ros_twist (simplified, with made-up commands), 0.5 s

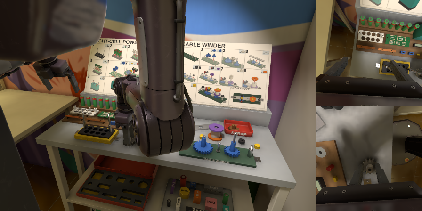R 350 -70 24, 0 0 -100, -100 6 0, 32. L 408 218 184, 34 0 -94, 0 -100 0, 110. Base. Camera -238 -291 457, 89 16 -43, 19 -98 1

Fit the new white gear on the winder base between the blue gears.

right_twist: {linear: {x: -0.001, y: 0.001, z: -0.001}, angular: {x: 0.00, y: 0.00, z: 0.00}}
right_gripper: {position: 0.000}
left_twist: {linear: {x: 0.000, y: 0.000, z: 0.000}, angular: {x: 0.00, y: 0.00, z: 0.00}}
left_gripper: {position: 0.110}
cmd_vel: {linear: {x: 0.000, y: 0.000}, angular: {z: 0.000}}
